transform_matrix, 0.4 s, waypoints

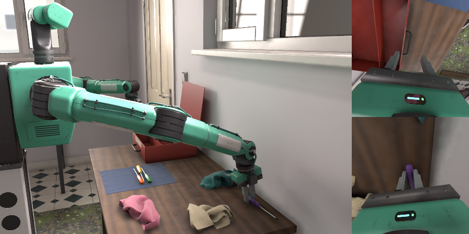R 764 -366 23, 17 0 -98, 98 8 17, 18. L 454 327 184, 0 0 -100, -100 -1 0, 60. Base. Camera 130 -1332 618, 32 92 -23, 94 -33 -2
right matrix: -0.075 0.982 0.174 0.764 0.997 0.075 0.004 -0.366 -0.009 0.174 -0.985 0.023; gripper: 0.018
left matrix: 0.009 -1.000 -0.003 0.454 -1.000 -0.009 0.002 0.327 -0.002 0.003 -1.000 0.184; gripper: 0.060
base: 0.000 0.000 0.000

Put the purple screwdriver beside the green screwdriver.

right matrix: -0.075 0.982 0.176 0.756 0.997 0.076 0.005 -0.362 -0.009 0.175 -0.984 0.062; gripper: 0.000
left matrix: 0.009 -1.000 -0.002 0.454 -1.000 -0.009 0.001 0.327 -0.001 0.002 -1.000 0.184
